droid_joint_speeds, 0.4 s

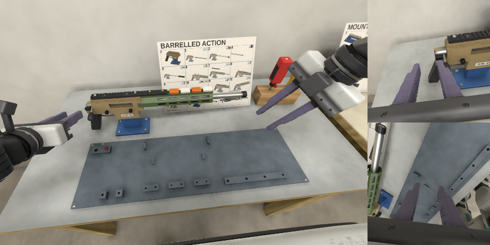R joints 76 78 -62 123 102 -82 -67, 396 -263 1023, 16 34 -93, -90 -33 -28, 38. L joints 89 81 -115 135 5 -53 -89, 512 319 971, 87 1 -49, 1 -100 0, 36. Torso joints 380. Base. Head -6 51. Camera 146 -8 1343, 63 -7 -78, -10 -99 0

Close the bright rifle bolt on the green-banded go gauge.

[0.00, 0.00, 0.00, 0.00, 0.00, 0.00, 0.00, 0.70, 0.40, 0.25, 0.26, -0.18, 1.40, 0.09, -1.13, 0.72, 0.000, 0.000, 0.000, 0.000, 0.00, 0.00]
